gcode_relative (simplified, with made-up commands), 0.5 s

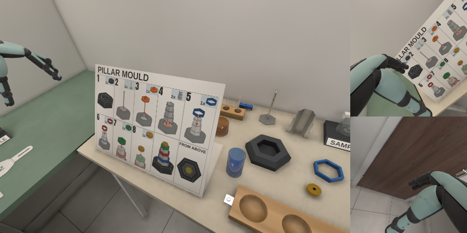R 358 -479 192, 0 0 -100, 88 -48 0, 81, tips 13 -10 103, 18 89 104, 3 90 105. L 308 468 319, 0 0 -100, -100 0 0, 81, tips 13 10 103, 18 -89 104, 3 -90 105. Base. Head 30 30. Camera 197 45 474, 61 44 -66, 49 -86 -12

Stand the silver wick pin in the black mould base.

M100 (base) 6.0 -17.5 17.5
